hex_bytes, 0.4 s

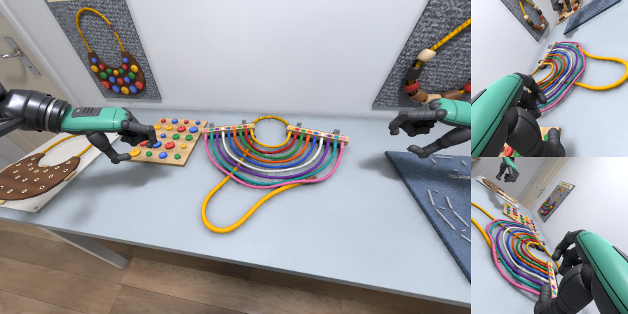R 340 252 287, -49 83 27, -74 -56 36, 25, tips 16 20 106, 17 75 108, 7 44 74, -10 41 66, -22 39 59. L -223 248 279, 28 95 10, -90 30 -30, 25, tips 17 -19 106, 16 -74 108, 7 -43 74, -10 -41 66, -21 -39 60. Base. Head 10 27. Camera 377, -4 69 72, 100 5 0

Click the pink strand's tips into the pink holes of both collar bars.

done
